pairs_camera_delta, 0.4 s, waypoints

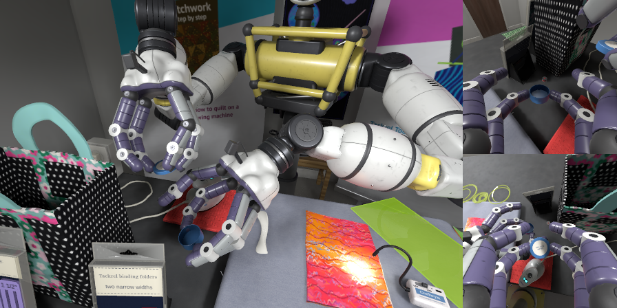R -158 17 516, 4 100 -9, -98 5 17, 44, tips 29 -35 235, 29 35 234, -29 37 235, -29 -38 235. L -96 165 512, -77 63 -14, -50 -44 75, 155, tips 29 90 234, 29 -90 234, -29 -37 231, -29 35 231. Camera 499, 2 -87 -49

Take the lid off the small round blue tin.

R: position x=-59 y=-15 z=+53 rotation rx=-0.9 ry=+2.4 rz=+10.1 grip=-1 thumb thumb_x=+0 thumb_y=+1 thumb_z=-1 index index_x=+0 index_y=+0 index_z=+0 middle middle_x=+0 middle_y=-48 middle_z=-20 ring ring_x=+0 ring_y=+48 ring_z=-19 | L: position x=-31 y=+48 z=+6 rotation rx=-0.2 ry=-5.1 rz=-3.7 grip=+1 thumb thumb_x=+0 thumb_y=+0 thumb_z=+0 index index_x=+0 index_y=+0 index_z=+0 middle middle_x=+0 middle_y=+11 middle_z=-3 ring ring_x=+0 ring_y=-10 ring_z=-3
